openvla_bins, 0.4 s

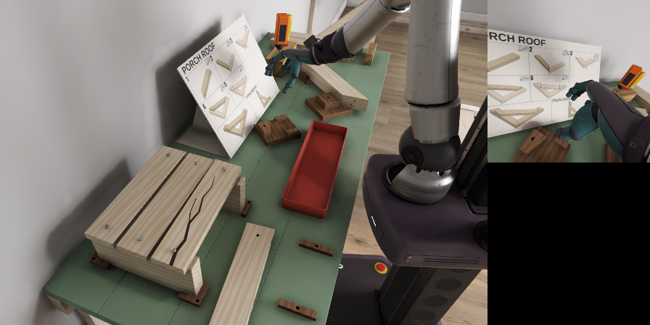R 103 -251 1104, -49 70 52, -52 -71 48, 70, tips 15 4 125, 24 89 125, 6 89 125, -10 40 66, -21 39 60. Base. Camera 721, 0 -74 -67

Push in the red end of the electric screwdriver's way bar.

155 84 187 109 138 159 185 128 128 128 128 128 128 128 128 128 128 128 128 128 128 128 128 128 128
